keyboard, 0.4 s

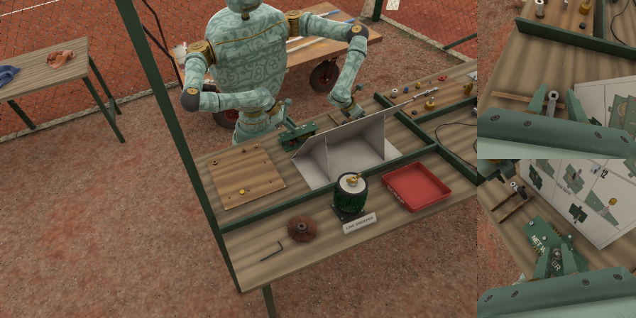R 108 940 1016, 60 79 -11, -18 0 -98, 20. L 424 975 1084, 60 77 21, 33 1 -94, 37. Base. Camera 1025, -11 73 67, 99 15 0

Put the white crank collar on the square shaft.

R> a1 f11 s1 x9
